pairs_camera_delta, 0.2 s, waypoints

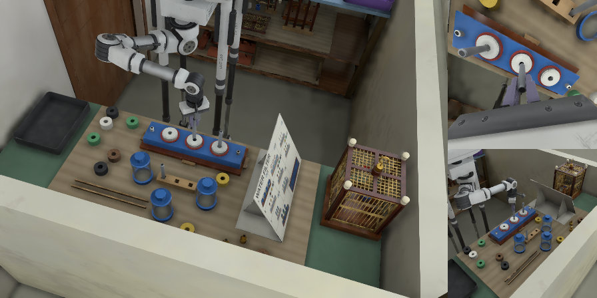R -124 -110 1626, -6 60 80, -91 29 -29, 15. Base. Camera 1446, 7 -60 -80

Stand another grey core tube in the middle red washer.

position x=+2 y=+3 z=+8 rotation rx=+0.1 ry=+0.2 rz=-0.1 grip=-15 | base forward=+0 left=+0 turn_left=+0.0
